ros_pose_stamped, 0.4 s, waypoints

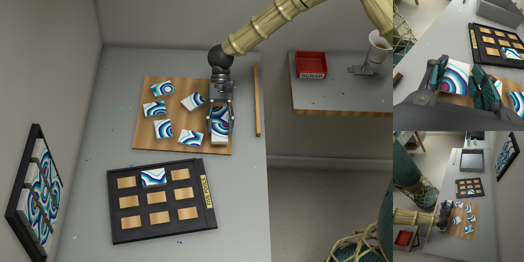R 739 -40 65, -34 72 -60, 90 43 0, 54. Base. Camera 375 908 1384, 26 -55 -80, -90 -44 1
pose: {position: {x: 0.7388, y: -0.0400, z: 0.0654}, orientation: {x: -0.480, y: -0.756, z: -0.237, w: 0.377}}
gripper: {position: 0.0541}
base: {forward: 0.0000, left: 0.0000, turn_left: 0.000}

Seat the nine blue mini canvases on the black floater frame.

pose: {position: {x: 0.7914, y: 0.0407, z: 0.0877}, orientation: {x: -0.622, y: -0.649, z: -0.294, w: 0.326}}
gripper: {position: 0.0464}
base: {forward: 0.0002, left: 0.0000, turn_left: 0.000}
